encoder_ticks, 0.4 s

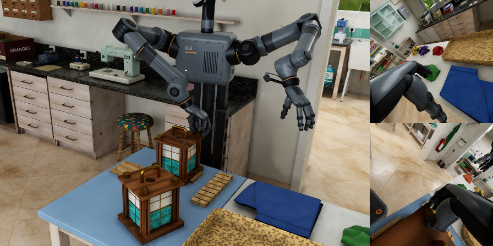R joints 103 41 -112 122 97 -17 -13, 385 80 201, 2 -2 -100, -21 98 -3, 29, tips 17 24 124, 26 69 125, 6 70 125, -13 41 63. L joints 39 125 -51 116 -100 53 -112, 451 476 339, -1 0 -100, -71 -70 1, 96, tips 17 13 122, 29 -106 123, 6 -107 125, -18 -107 121. Torso joints 773. Base. Camera 1789 485 824, -88 -29 -37, -33 94 3
3215,2514,768,3436,3151,1855,1903,29,17,24,124,26,69,125,6,70,125,-13,41,63,2492,3467,1464,3363,907,2651,779,96,17,13,122,29,-106,123,6,-107,125,-18,-107,121,773,0,0,2048

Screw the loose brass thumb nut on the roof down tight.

3065,2491,965,3317,3381,1568,1434,29,17,24,124,25,69,125,6,69,125,-13,40,67,2492,3468,1462,3361,910,2648,775,96,17,13,122,29,-106,124,6,-107,125,-18,-107,121,773,0,0,2048
